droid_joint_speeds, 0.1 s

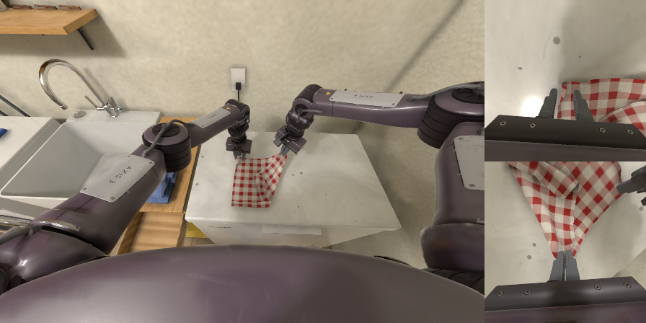R joints 96 32 -117 82 -62 7 6, 562 -185 967, 7 5 -100, 72 69 9, 2. L joints 74 -8 -99 27 -70 -1 115, 592 11 885, 2 -2 -100, -19 -98 2, 28. Torso joints 844. Base. Head 0 56. Camera 129 -1 1543, 55 0 -83, 0 -100 0

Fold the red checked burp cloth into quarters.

[0.00, 0.01, 0.00, 0.01, 0.00, 0.00, 0.00, 0.97, -0.22, -1.17, -1.00, -2.08, 0.13, 1.17, -0.47, 0.74, 0.000, 0.000, 0.000, 0.00, 0.00, 0.00]
